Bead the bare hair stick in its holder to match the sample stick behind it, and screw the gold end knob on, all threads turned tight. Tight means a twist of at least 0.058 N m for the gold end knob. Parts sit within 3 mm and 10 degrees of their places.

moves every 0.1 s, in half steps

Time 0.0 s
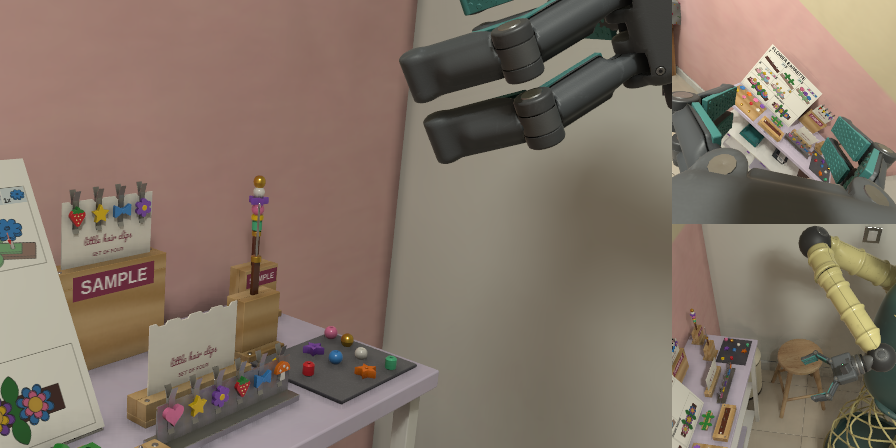C513 R514503355416537540529467590112e580450446

R500500500500500500460
R501504506500502500460e507486500
R502508520497504499460e520464495
R505518541495508499460e539440500
R509530567492512498460e544450516
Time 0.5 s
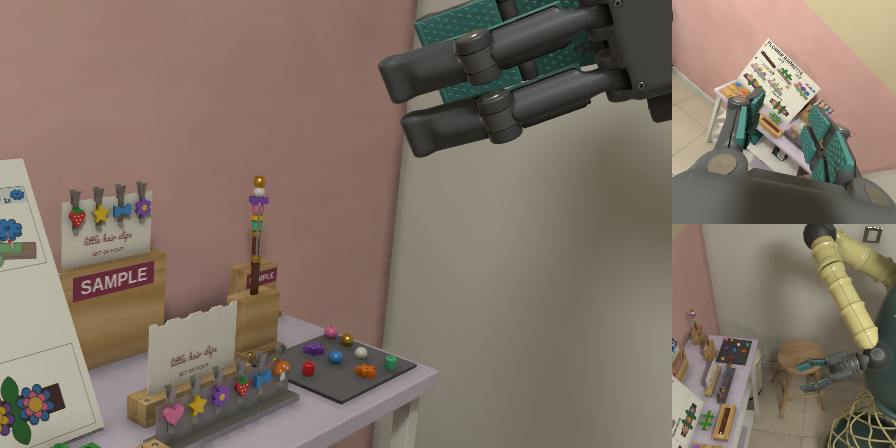C513 R515506361418538542532470590055e584443446

R513538585490516499463e537488543
R512542595489518497500e530520563
R512546600488518495500e531532570
R514546599489520497500
R514546599489520497500
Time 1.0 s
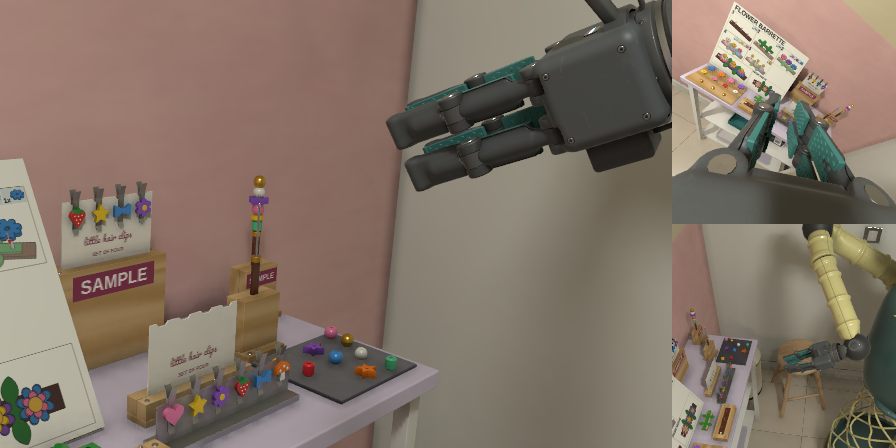C513 R518518387426544551546478586021e594446461

R513546597489520497500
R512546600487520498500
R515546600487520498500
R515546600489520497500
R514546599489518497500
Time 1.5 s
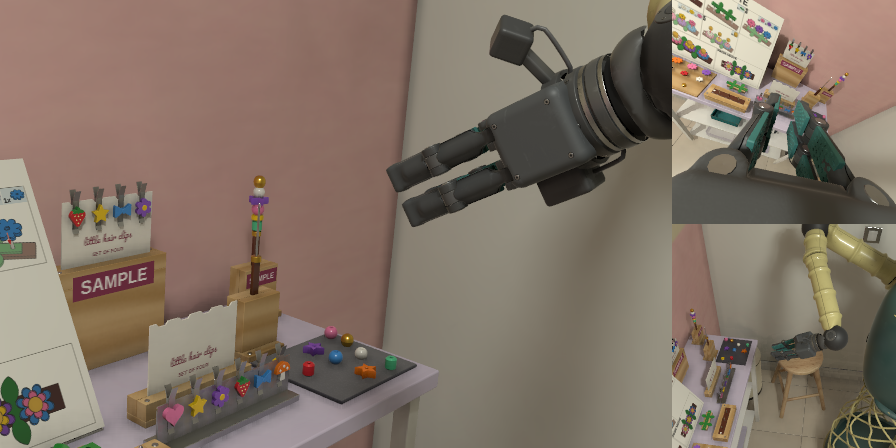C513 R522531414437551558561486578021e605456479

R511546598489518497500
R513546597489520497500
R514546599487520498500
R514544599487520498500
R514544599489520497500
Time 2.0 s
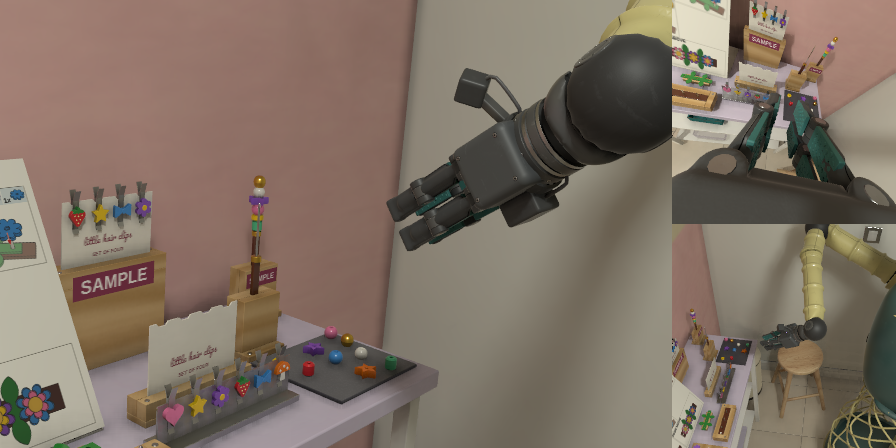C513 R525544440449559562574493567021e620467494

R514546599489518497500
R512546595489518497500
R513544597489520497500
R513546597487520498500
R513546597487518498500
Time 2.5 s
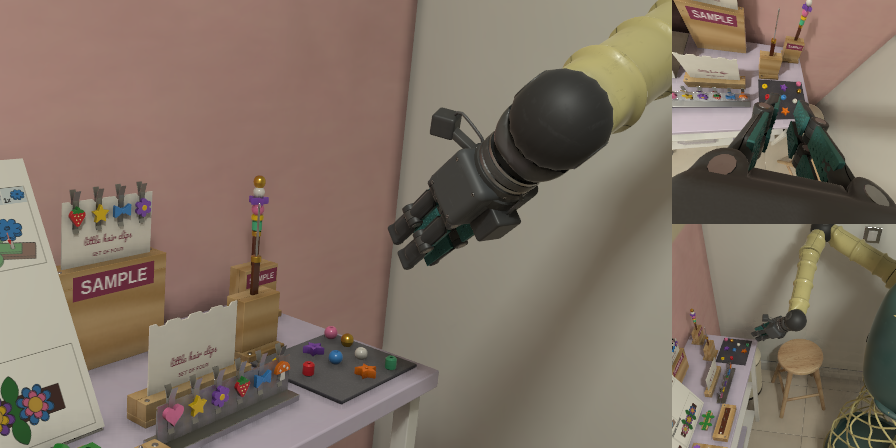C513 R528556467462568563584498554021e635477504

R512544595489518497500
R511540591490518499500
R510536580492516498500
R508532565492512498500
R507522547495508499500
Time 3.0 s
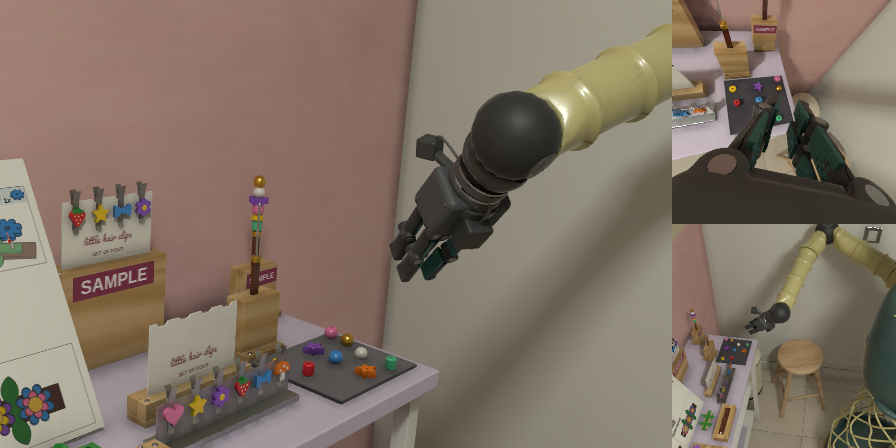C513 R531567489472574561591500541021e645485510

R504512527497506499500
R501504513
R500502504
R500500500
hold
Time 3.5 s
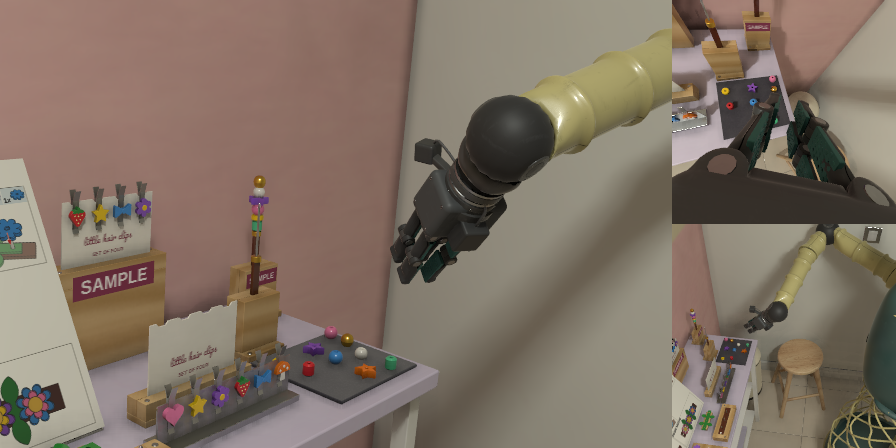C513 R532568491474574561592500540021e647487510

hold
hold
R498512504500498500500
R494526510500496500500
R491550519500494500500
R486568527499490503500
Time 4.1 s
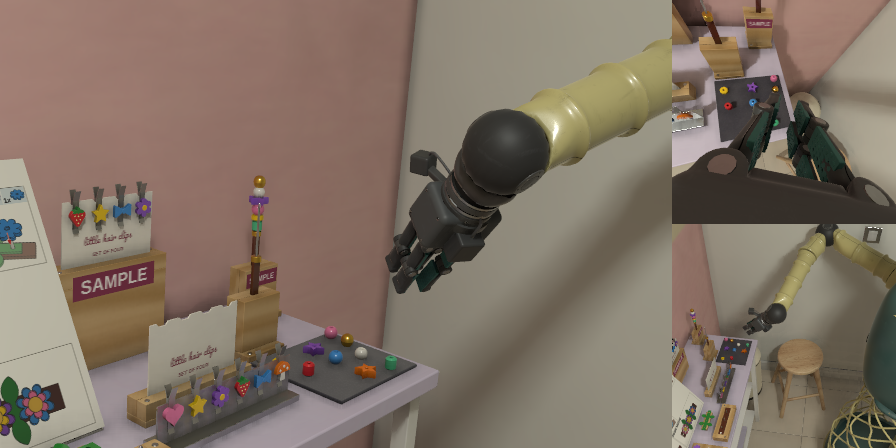C513 R530573493472574561591500542021e647490511

R486576527501490502500
R489572525500490500500
R491564519
R490554515
R494540510
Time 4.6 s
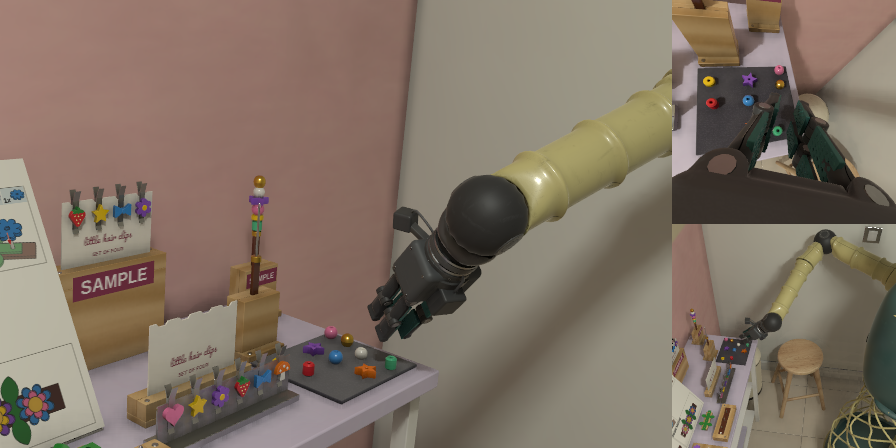C513 R527592500468574559588500548021e646501512

R497524506
R499510503
hold
R499500498
hold
hold
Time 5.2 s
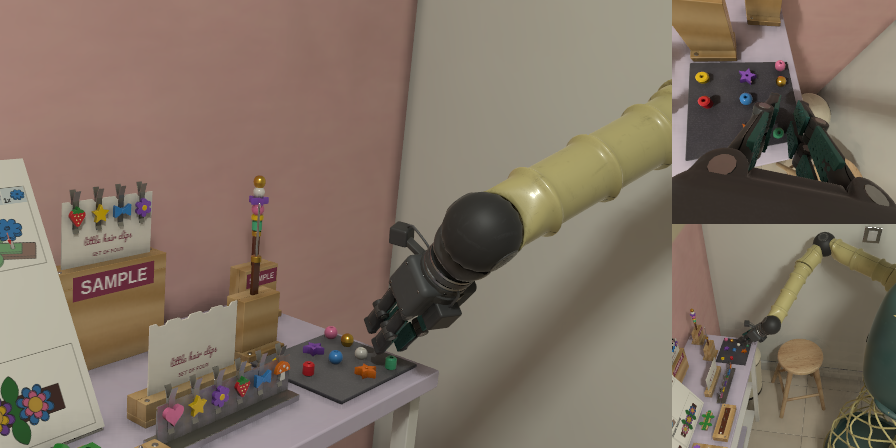C513 R527595500468574559588500548021e645503512

hold
R500506500
R502514499
R502518499
R500518500
R500512500
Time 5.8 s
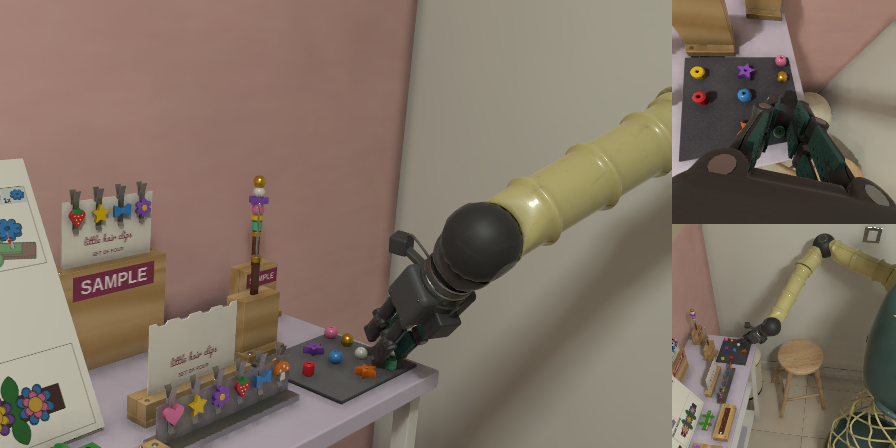C513 R527598501468574559588500548021e645505511

R500508500
hold
hold
R499500498500500500488
hold
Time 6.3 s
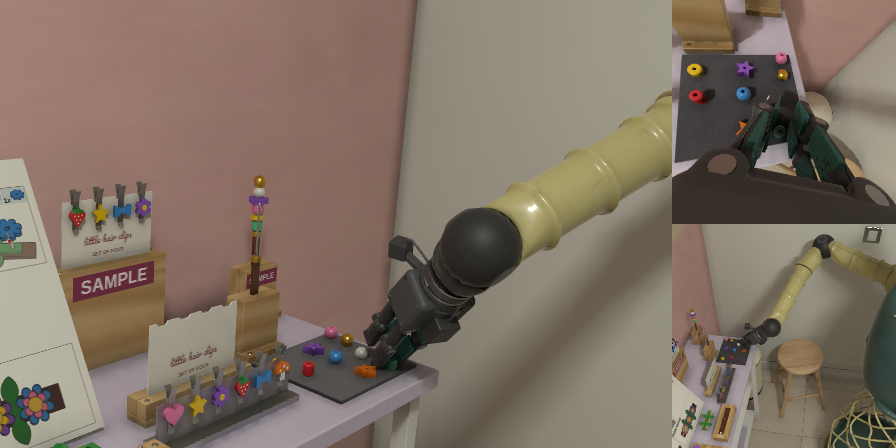C513 R527600501468574559588500548020e645506511

hold
hold
R500498500
R500486500500500500494
R500470500
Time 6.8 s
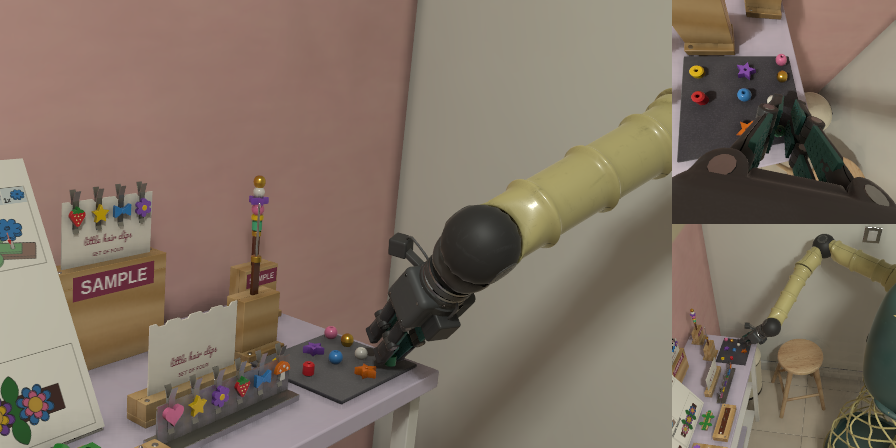C513 R527598501468574559588500548014e645505511

R493444500500496500500
R487422501500492500500
R478406501500490500500
R473398502500488500500
R469396502500486500500
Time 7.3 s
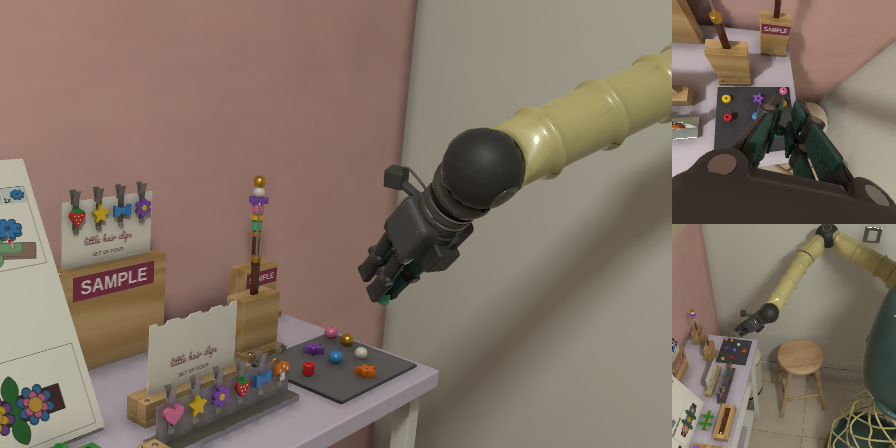C513 R522575501463574556583500555014e647492511

R465398504500484500500
R453404507500482500500
R439412506500482500500
R423430508500488500500
R411444510500494500500
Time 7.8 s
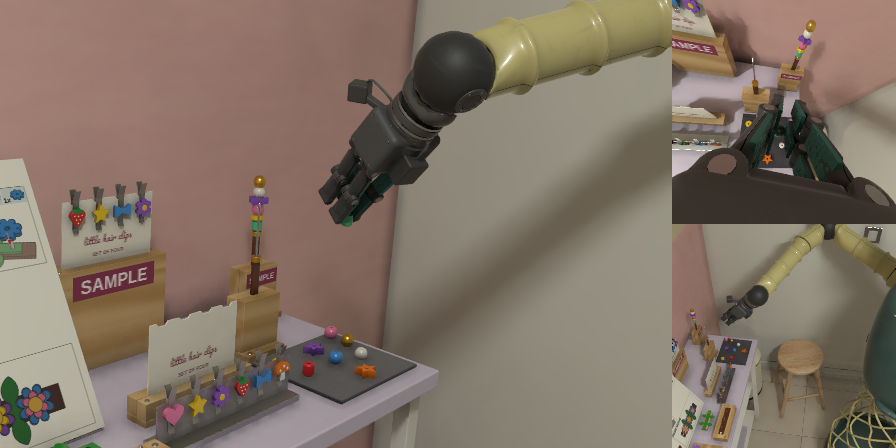C513 R506552503456575550575500566014e644478508

R404464510e429502477
R407478511
R422492509
R437496507
R458500504
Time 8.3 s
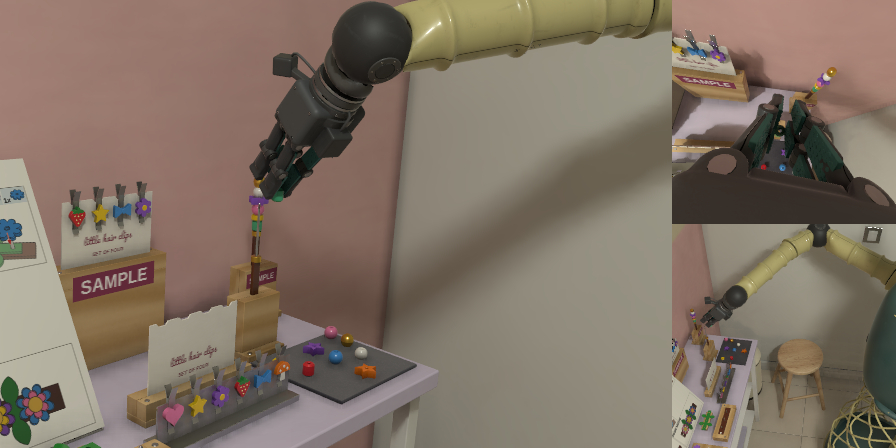C513 R485548505456575550575500566014e626479501

R474500503
R489502502
hold
hold
hold
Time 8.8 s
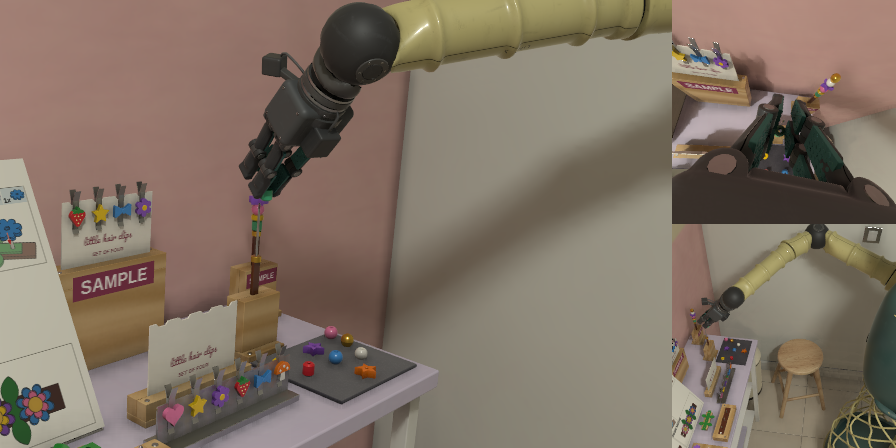C513 R483548506456574550575500566014e623480500

R497500506
R494500513
R491502517
R490502518
R492500514
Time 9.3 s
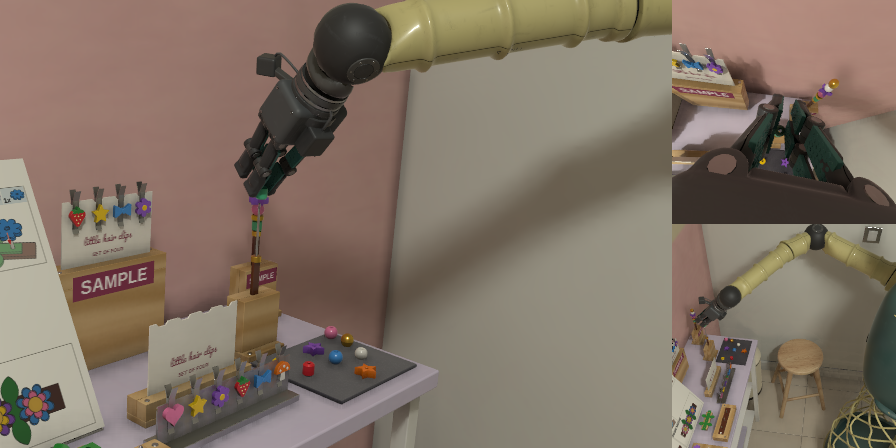C513 R481549509456575550575500566014e622481500

R495500507
R498500504
R501502502
R500504500
R500508500
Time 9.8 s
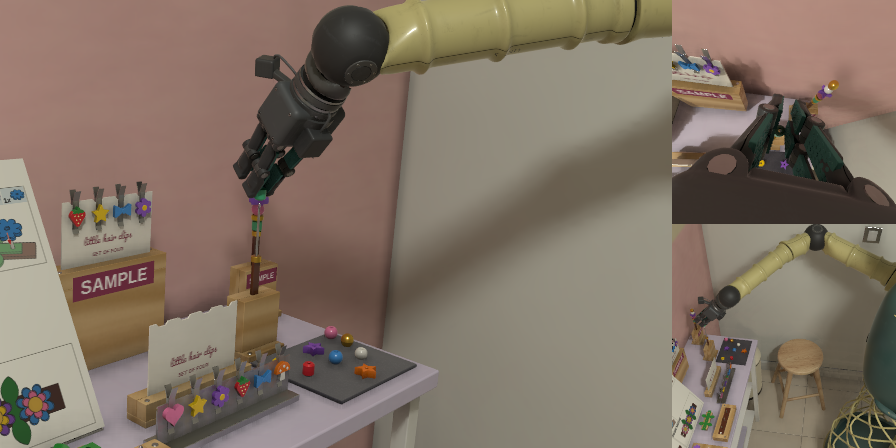C513 R480549510456574550575500566014e622482500

R499510498
R499510498
R500508500
R500506500
hold
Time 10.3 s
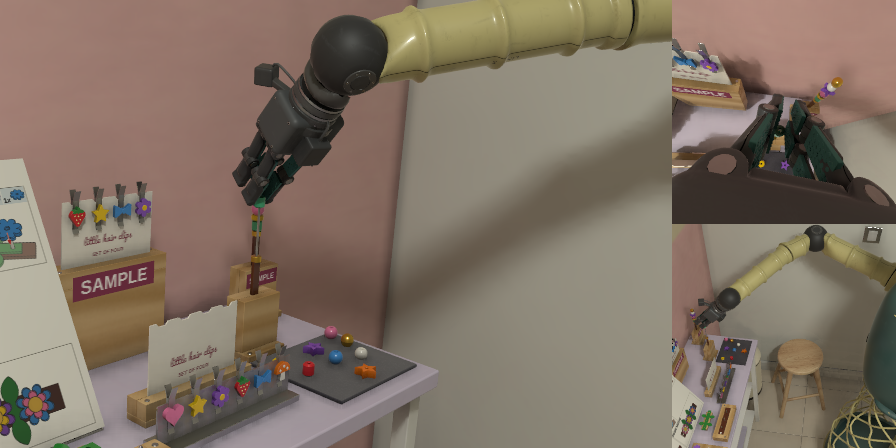C513 R480552510456574550575500566014e622483500

hold
hold
R502510499
R502522499
R500536500
R500546500
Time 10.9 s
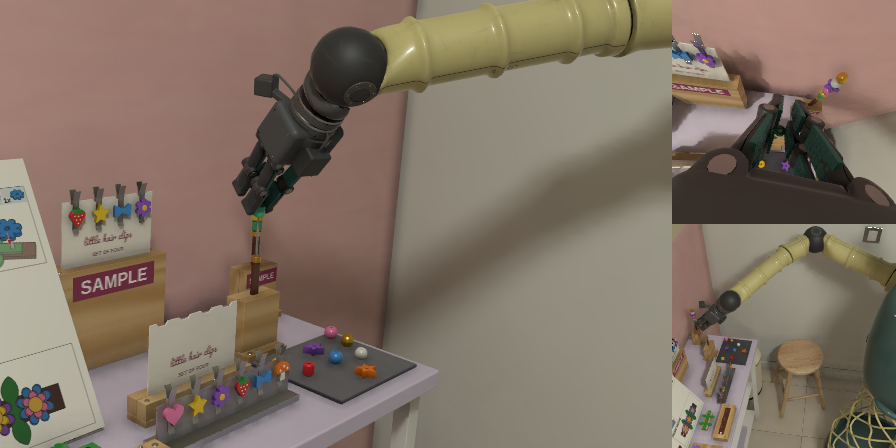C513 R480556510456574550575500566014e621485500

R500550500
R500544500
R500536500
R500528500
R500520500
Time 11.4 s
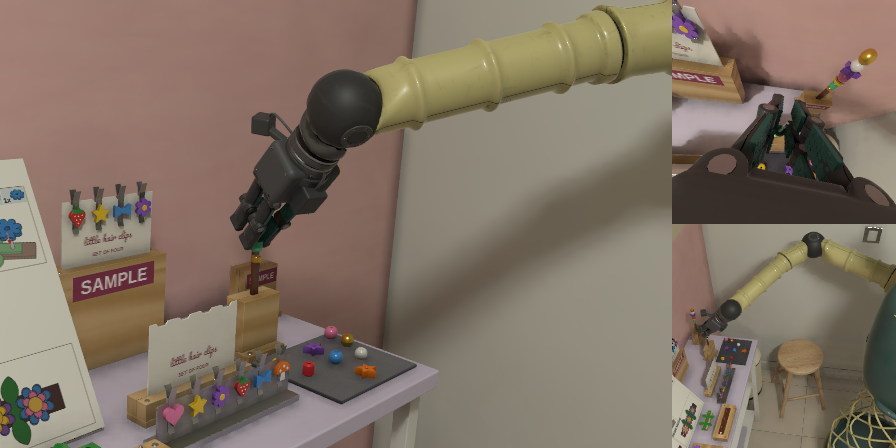C513 R480567510456574550575500566014e620491500

R502512499
hold
R500504500
hold
hold
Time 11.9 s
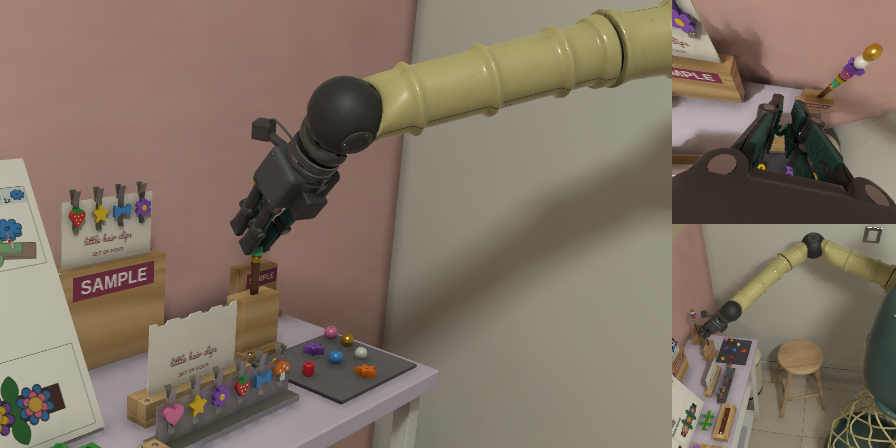C513 R480568510456574550575500566014e620492500

R500502500
R500500500500500500510
hold
hold
hold
R501498497
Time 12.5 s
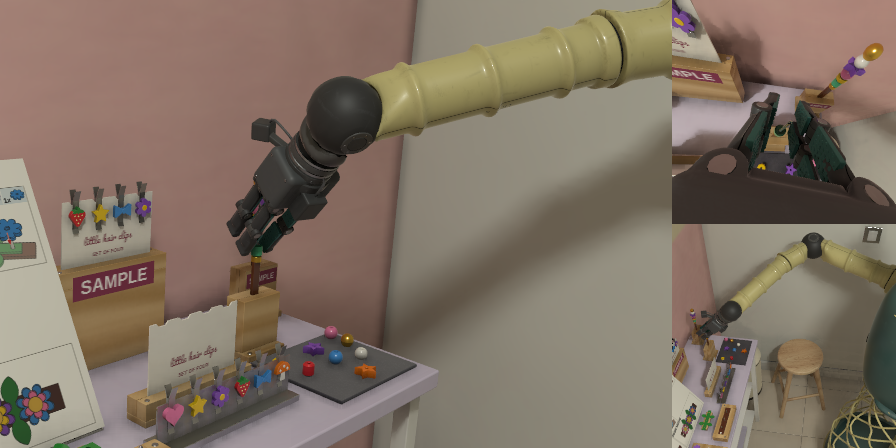C513 R480568510456574550575500566024e620492500

R507498492
R517500481
R531508466500498500503
R538520454501494502500
R535532456502484503500
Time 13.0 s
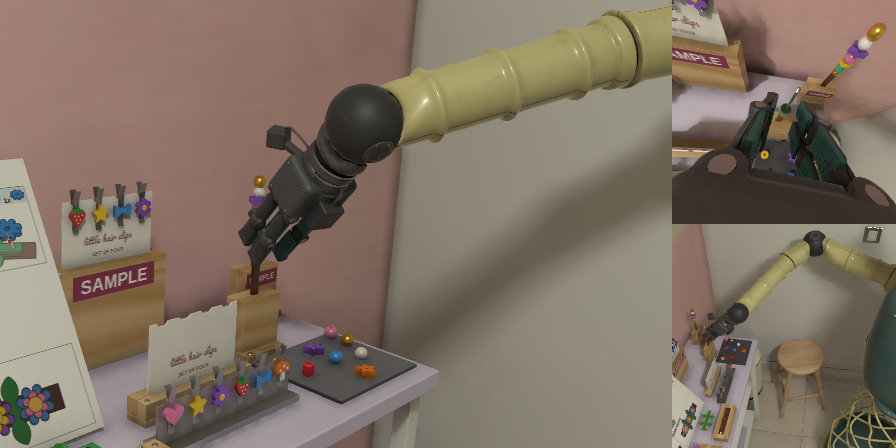C513 R486570503454574550574500568027e624491502

R526542466505472504500
R520552475505466504500
R516558477503468505500
R511558480503474505500
R507552489502482503500
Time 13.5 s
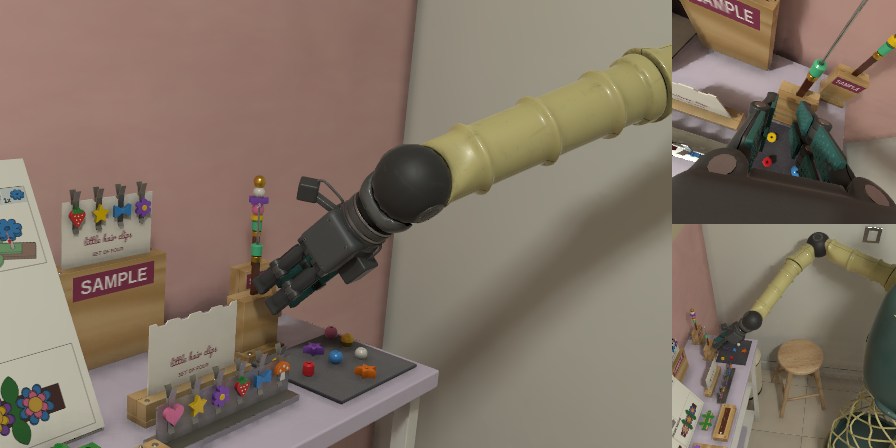C513 R491582496441570539555500583027e633498507

R500550496
R495548499500496500500
R494538501
R496524500
R498508501
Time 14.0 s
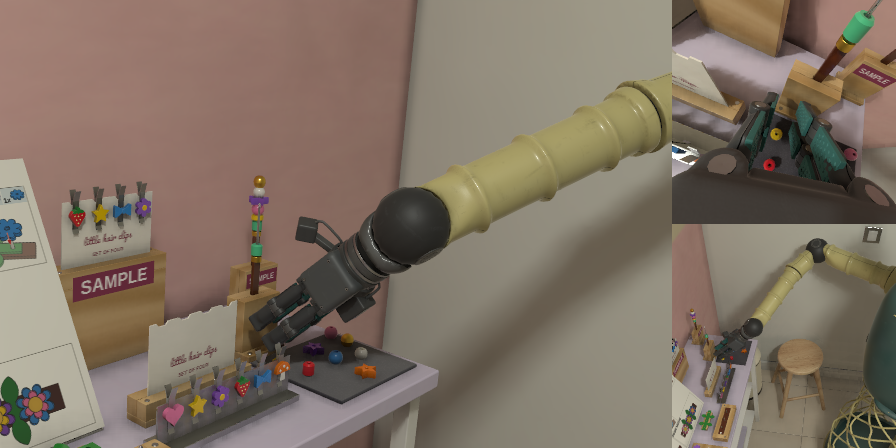C513 R491594496438569536550500587027e632506507

R500502500
hold
hold
R502506499
R501514497
R499520498
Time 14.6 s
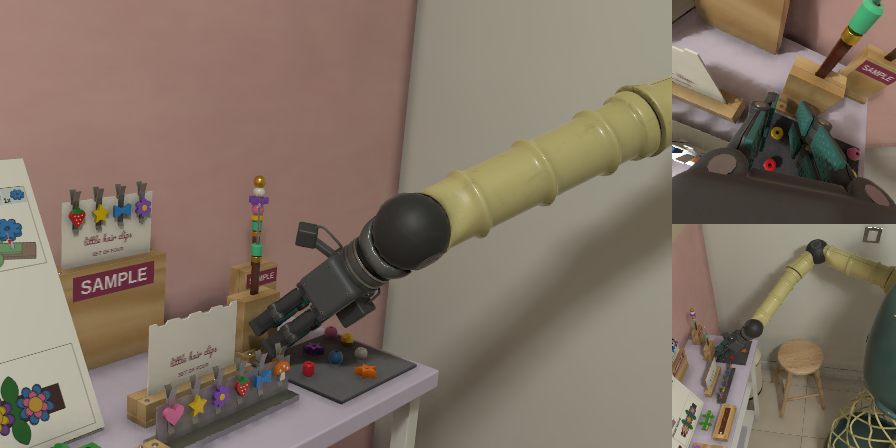C513 R491596496438569536550500587027e632507507

R500520500
R500514500
R500508500
hold
hold
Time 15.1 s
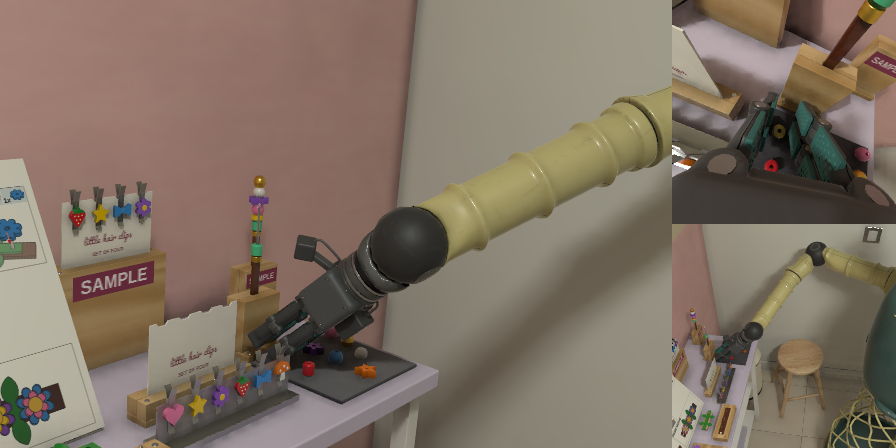C513 R491600496438569536550500587027e632509507

R500500500500500500486
hold
hold
hold
R501498497
R501488497500500500494
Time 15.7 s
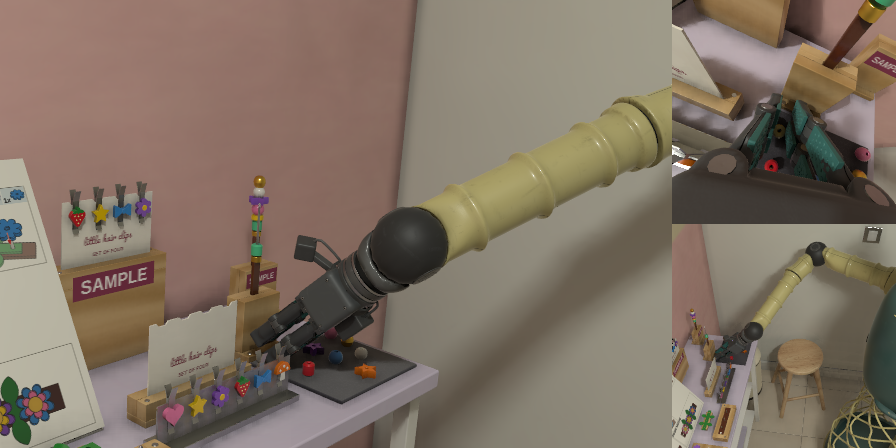C513 R491600496438569536550500587017e632509507

R502474499
R503452501500502500500
R503430501500504500500e508460502
R501412502500506500500
R499404503500506500500
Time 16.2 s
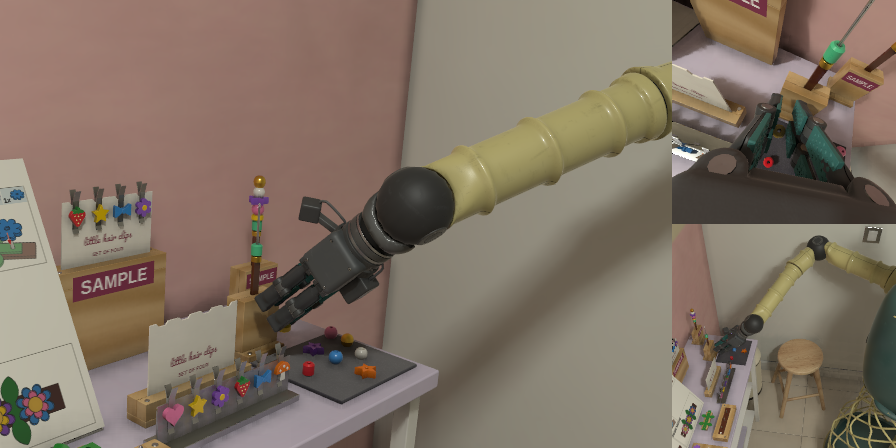C513 R492585496438569538552500585017e634501508

R498400504500506500500
R498402504499508498500
R498400504499508498500
R497402506500508500500
R489412513500506500500
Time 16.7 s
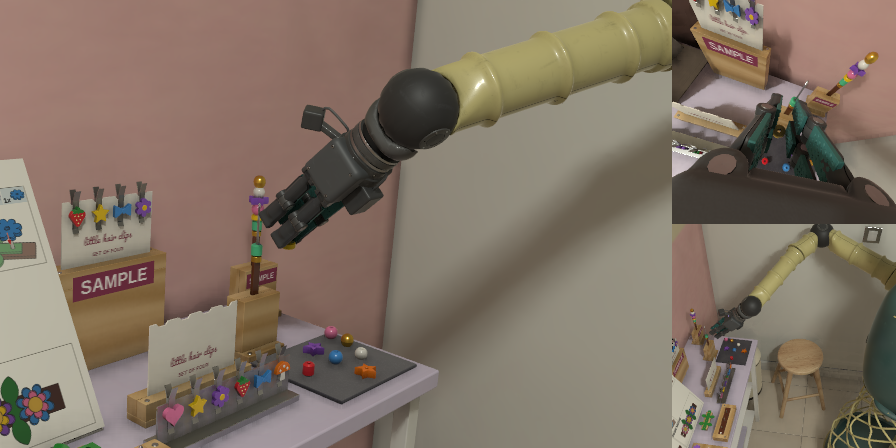C513 R491559497441569541558500582017e635483506

R481428523500506500500
R473460530
R469488534
R475502529
R485502518
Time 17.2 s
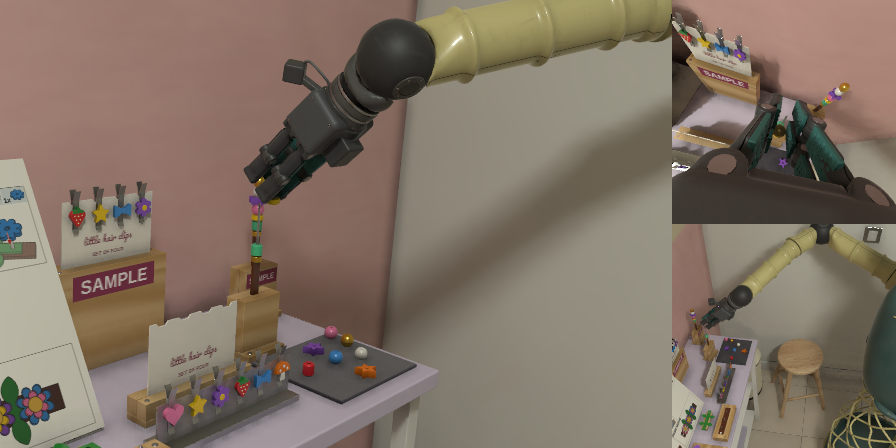C513 R485549505442570543560500580017e632479503

R494500506
hold
hold
R497502506
R491502512
